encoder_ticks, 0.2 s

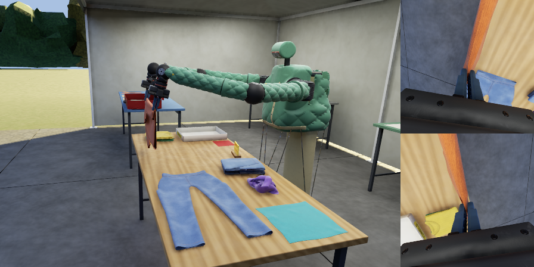R joints 96 22 -87 61 -98 85 -51, 1061 -128 356, 26 0 -97, 97 1 26, 4. L joints 92 30 -78 62 77 -88 -59, 1064 254 356, 26 0 -97, -97 0 -26, 4. Torso joints 680. Base. Camera 1311 1872 644, -30 -92 -25, -95 30 3
3141,2300,1058,2742,938,3015,1463,4,3093,2386,1156,2750,2928,1042,1374,4,680,0,0,2048

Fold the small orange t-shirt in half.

3141,2300,1057,2742,937,3015,1463,6,3093,2387,1156,2751,2927,1043,1375,0,680,0,0,2048
